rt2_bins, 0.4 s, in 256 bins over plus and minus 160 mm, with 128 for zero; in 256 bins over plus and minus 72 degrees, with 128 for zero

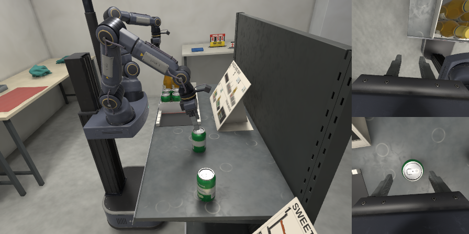R 473 -346 154, 24 -3 -97, -5 -100 2, 84. L 228 471 276, 0 0 -100, 1 -100 0, 40. Base. Camera 442 -1154 652, -6 86 -50, 100 3 -7

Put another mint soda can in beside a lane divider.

0 131 122 127 130 127 119 61 128 128 128 128 128 128 161 128 128 128
